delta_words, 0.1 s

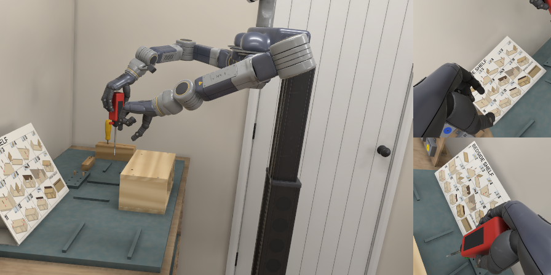R -313 308 1497, -3 100 -4, -81 -5 -59, 36, tips 3 20 123, 22 68 125, 6 74 126, -12 65 122, -28 66 110. L -206 306 1162, -40 91 13, 85 42 -32, 22, tips 15 -21 124, 15 -73 125, 7 -43 74, -10 -40 66, -21 -39 59. Base. Camera 678, 3 25 97, 99 -10 0

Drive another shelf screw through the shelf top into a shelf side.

R right 30 near 44 ccw 7 close 16t504517497i499489497m499492498r500500500l500500500 L right 0 tipaway 0 open 1t500500500i500500500m500500500r500500500l500500500 B500500500
